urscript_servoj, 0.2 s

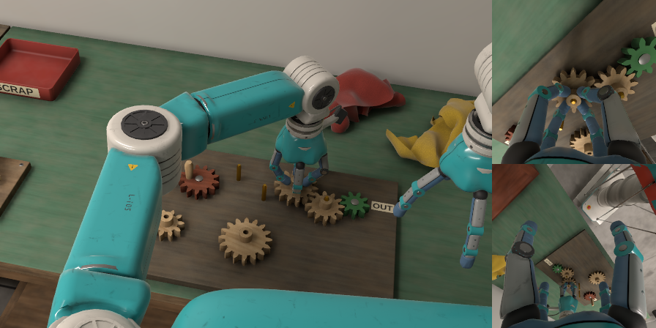R joints 100 51 -60 119 114 -99 3, 331 -120 244, 0 0 -100, 0 100 0, 126, tips 0 -73 123, 72 0 123, 0 72 123, -72 0 123. L joints 87 23 -75 60 -92 85 -38, 557 69 48, 1 -1 -100, -3 -100 1, 17, tips 0 15 122, 16 0 122, 0 -15 122, -15 0 121. Torso joints 428. Camera -208 138 843, 71 2 -71, 7 -100 4
servoj([1.7397, 0.8892, -1.0454, 2.0706, 1.9846, -1.7254, 0.0466]) # right
rq_move(0) # right
set_thumb([0.000, -0.073, 0.123]) # right
set_index([0.072, 0.000, 0.123]) # right
set_middle([0.000, 0.072, 0.123]) # right
set_ring([-0.072, 0.000, 0.123]) # right
servoj([1.5111, 0.4048, -1.3156, 1.0543, -1.6010, 1.4850, -0.6566]) # left
rq_move(220) # left
set_thumb([0.000, 0.015, 0.122]) # left
set_index([0.016, 0.000, 0.122]) # left
set_middle([0.000, -0.015, 0.122]) # left
set_ring([-0.015, 0.000, 0.121]) # left
set_torso([0.428])

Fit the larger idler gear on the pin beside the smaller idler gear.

servoj([1.5072, 0.4012, -1.3179, 1.0507, -1.6032, 1.4795, -0.6578]) # left
rq_move(249) # left
set_thumb([0.000, 0.008, 0.119]) # left
set_index([0.007, 0.000, 0.117]) # left
set_middle([0.000, -0.006, 0.118]) # left
set_ring([-0.006, 0.000, 0.117]) # left
